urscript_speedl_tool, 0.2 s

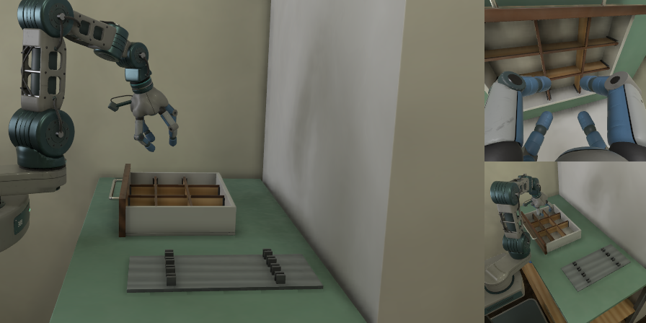R -220 302 1782, 28 91 31, 58 -42 70, 67, tips 0 -43 157, 44 0 158, 0 44 158, -43 0 158. Base. Camera 534, 1 20 98, 100 -4 0

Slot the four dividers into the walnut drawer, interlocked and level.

halt
